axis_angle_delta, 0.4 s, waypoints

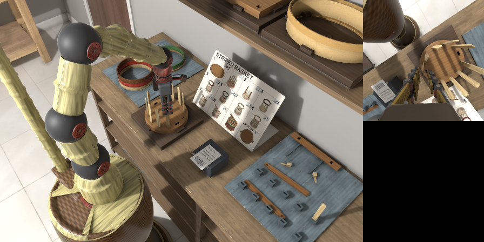R 451 75 188, -1 -1 -100, 59 81 -2, 22. Base. Camera -149 -652 1223, 44 47 -77, 70 -71 -3

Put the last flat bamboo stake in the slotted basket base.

position: 0.6 -5.6 2.9; rotation: -0.02 -0.04 -1.00 4.8
